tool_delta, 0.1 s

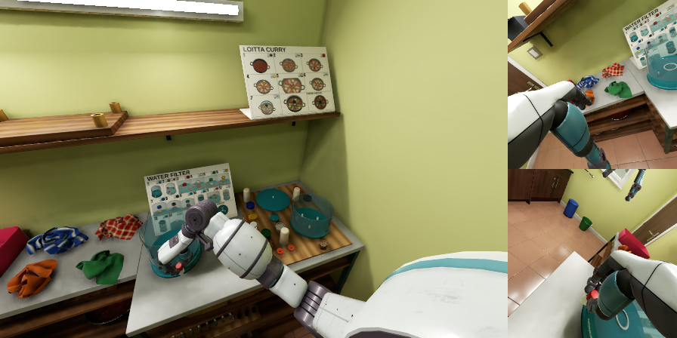R -277 662 399, -4 99 10, -92 0 -39, 11, tips 17 39 152, 34 67 154, 9 75 154. L -589 475 132, 0 100 0, 55 0 -84, 119, tips 21 13 152, 30 -130 154, 6 -130 154. Base. Head -33 31. Camera 762, 0 52 86, 100 0 0

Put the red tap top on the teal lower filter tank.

R501500502500501500501t500500500i500501500m499500500 L500500500 B500500500
